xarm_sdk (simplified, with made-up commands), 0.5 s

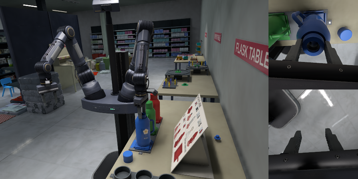R 404 -248 307, 0 0 -100, 82 -57 0, 53. L 286 310 222, -1 0 -100, 99 -13 -1, 49. Base. Camera 1210 600 690, -90 -32 -30, -32 95 -6
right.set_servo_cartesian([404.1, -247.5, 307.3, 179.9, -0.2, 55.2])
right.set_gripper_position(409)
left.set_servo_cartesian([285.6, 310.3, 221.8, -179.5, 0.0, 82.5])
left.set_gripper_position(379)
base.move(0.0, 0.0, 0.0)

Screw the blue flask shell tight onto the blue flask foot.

right.set_servo_cartesian([404.2, -247.5, 307.3, 179.8, -0.2, 55.2])
left.set_servo_cartesian([286.2, 310.4, 223.8, -179.4, 0.0, 82.4])
left.set_gripper_position(302)
